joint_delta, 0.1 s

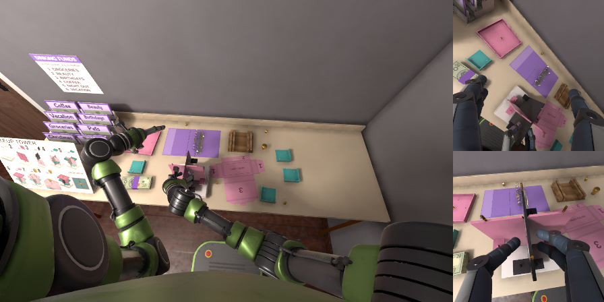R joints -64 9 78 -28 -36 154, 437 222 178, 72 -9 -69, -7 -100 6, 25, tips 0 -22 146, 12 21 146, -12 21 146. L joints 34 -4 121 57 -82 96, 518 358 340, 55 1 -83, 55 -76 35, 126, tips 0 75 145, 12 -74 147, -12 -74 147. Torso joints 797. Base. Camera 99 7 1006, 50 3 -87, 7 -100 0

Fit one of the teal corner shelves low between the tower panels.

R484485561510452488501t500500500i500501500m500500500 L500500501500500500500 B500500500
